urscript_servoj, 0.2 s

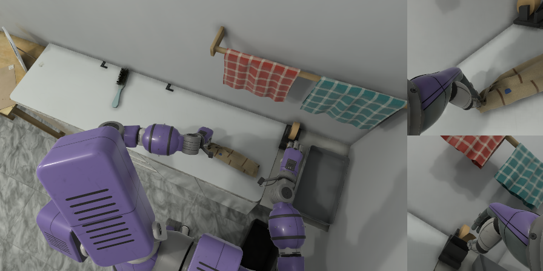R joints 21 49 -21 106 -22 -28 72, 551 -307 925, 64 -1 -77, 77 -1 64, 26, tips 15 26 124, 21 67 126, 4 68 125, -13 68 122. L joints 79 28 -91 100 30 -74 81, 476 34 842, -10 0 -99, -99 1 10, 0, tips 14 -39 125, 20 -50 126, 3 -48 125, -13 -47 121. Torso joints 484. Base. Camera 144 -190 1965, 30 21 -93, 39 -92 -8
servoj([0.3597, 0.8595, -0.3620, 1.8451, -0.3827, -0.4852, 1.2530]) # right
rq_move(185) # right
set_thumb([0.015, 0.026, 0.124]) # right
set_index([0.021, 0.067, 0.126]) # right
set_middle([0.004, 0.068, 0.125]) # right
set_ring([-0.013, 0.068, 0.122]) # right
servoj([1.3757, 0.4949, -1.5833, 1.7532, 0.5194, -1.2868, 1.4168]) # left
rq_move(255) # left
set_thumb([0.014, -0.039, 0.125]) # left
set_index([0.020, -0.050, 0.126]) # left
set_middle([0.003, -0.048, 0.125]) # left
set_ring([-0.013, -0.047, 0.121]) # left
set_torso([0.484])
set_base([0.000, 0.000, 0.0000])

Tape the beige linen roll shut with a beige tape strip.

servoj([0.3631, 0.8582, -0.3630, 1.8415, -0.3828, -0.4840, 1.2522]) # right
set_index([0.021, 0.068, 0.126]) # right
set_ring([-0.012, 0.068, 0.122]) # right
set_thumb([0.017, -0.058, 0.119]) # left
set_index([0.020, -0.041, 0.122]) # left
set_middle([0.004, -0.044, 0.123]) # left
set_base([0.000, 0.000, -0.0002])
